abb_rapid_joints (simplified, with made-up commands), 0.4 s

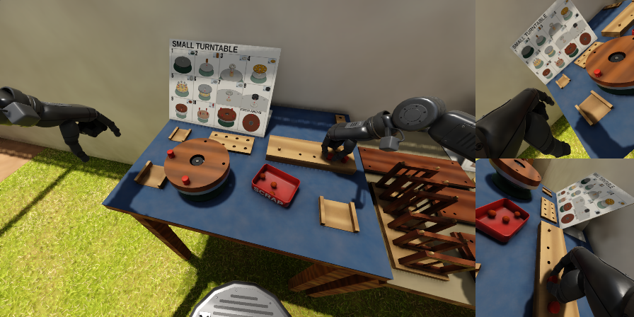R joints 95 59 -87 94 102 -55 -24, 549 -240 49, 0 0 -100, 57 82 0, 2, tips 15 34 124, 16 58 125, 7 43 70, -10 40 63, -21 39 56. L joints 107 90 -81 115 92 -69 9, 442 397 152, 0 0 -100, -95 30 0, 56, tips 15 2 124, 15 -95 125, 6 -44 74, -10 -40 66, -21 -39 60. Torso joints 187. Base. Head 6 40. Camera 155 9 465, 65 8 -76, 10 -100 -2
T_ROB_R: MoveAbsJ [94.9,58.9,-86.7,94.2,102.1,-55.3,-24.1], v10, fine, tool0;
T_ROB_R: g_MoveTo 1.8;
T_ROB_R: Set_thumb [14.9,33.9,123.9];
T_ROB_R: Set_index [16.2,58.1,125.0];
T_ROB_R: Set_middle [6.7,43.3,70.4];
T_ROB_R: Set_ring [-9.9,40.0,62.5];
T_ROB_R: Set_little [-20.9,39.4,56.1];
T_ROB_L: MoveAbsJ [107.3,89.7,-81.0,114.6,91.8,-68.9,8.8], v10, fine, tool0;
T_ROB_L: g_MoveTo 56.3;
T_ROB_L: Set_thumb [14.5,1.8,124.4];
T_ROB_L: Set_index [15.4,-95.4,125.5];
T_ROB_L: Set_middle [6.4,-43.7,74.0];
T_ROB_L: Set_ring [-9.7,-40.0,66.4];
T_ROB_L: Set_little [-21.0,-39.3,59.9];
Set_torso [186.6];
Set_base [0.0,0.0,0.0];
Set_head [5.7,40.2];

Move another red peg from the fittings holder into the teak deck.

T_ROB_R: MoveAbsJ [99.8,58.9,-87.1,94.3,104.1,-58.6,-22.9], v80, fine, tool0;
T_ROB_R: g_MoveTo 0.0;
T_ROB_R: Set_thumb [19.2,67.3,108.3];
T_ROB_R: Set_index [21.8,27.1,108.1];
T_ROB_R: Set_middle [6.7,43.3,66.3];
T_ROB_R: Set_ring [-9.8,40.1,58.6];
T_ROB_R: Set_little [-21.0,40.4,53.6];
T_ROB_L: MoveAbsJ [107.4,89.8,-80.9,114.6,91.9,-69.1,8.9], v10, fine, tool0;
T_ROB_L: g_MoveTo 56.2;
T_ROB_L: Set_thumb [14.6,1.8,124.5];
T_ROB_L: Set_index [14.9,-95.1,125.3];
T_ROB_L: Set_middle [6.4,-43.7,74.1];
T_ROB_L: Set_ring [-9.7,-39.9,66.4];
T_ROB_L: Set_little [-21.6,-39.4,59.2];
Set_torso [185.5];
